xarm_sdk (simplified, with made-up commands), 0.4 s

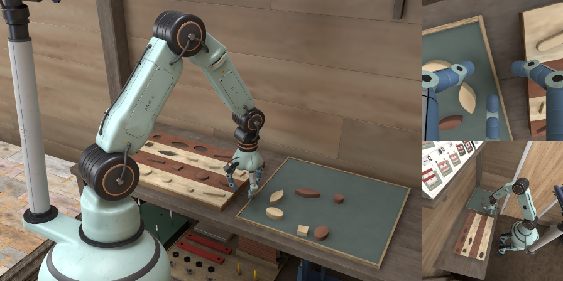R 380 -175 75, 1 1 -100, 69 73 2, 54, tips 0 -35 147, 30 18 146, -30 17 146. Base. Camera -700 -723 904, 75 47 -48, 52 -86 -3
arm.set_servo_cartesian([380.0, -174.6, 75.0, 179.1, -0.1, 136.7])
arm.set_gripper_position(323)
arm.move_thumb(0.0, -34.8, 147.1)
arm.move_index(30.5, 17.6, 146.5)
arm.move_middle(-30.4, 17.5, 146.4)
base.move(0.0, 0.0, 0.0)

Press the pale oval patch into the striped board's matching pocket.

arm.set_servo_cartesian([370.7, -261.8, 67.3, 179.7, 0.0, 141.4])
arm.set_gripper_position(324)
arm.move_thumb(0.0, -34.9, 147.1)
arm.move_index(30.1, 17.3, 146.4)
arm.move_middle(-30.1, 17.4, 146.3)
